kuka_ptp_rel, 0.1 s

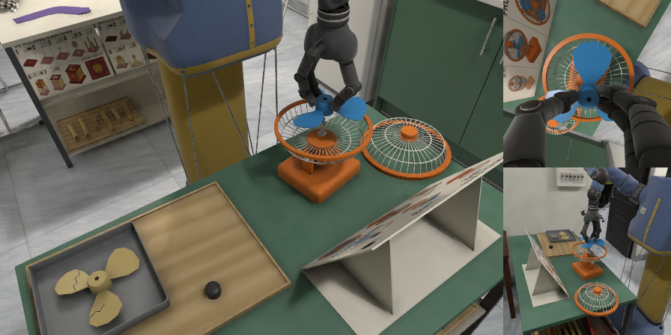R joints 122 20 -110 124 -66 20 -8, 574 18 245, 1 1 -100, -93 -38 -1, 30, tips 0 -26 176, 15 25 178, -15 28 178. Torso joints 687. Camera 1140 -468 755, -64 32 -70, 50 87 -5

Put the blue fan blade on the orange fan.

PTP_REL {A1 -0.41, A2 -0.10, A3 -0.22, A4 0.03, A5 0.11, A6 -0.52, A7 0.04}
GRIP(15.6)
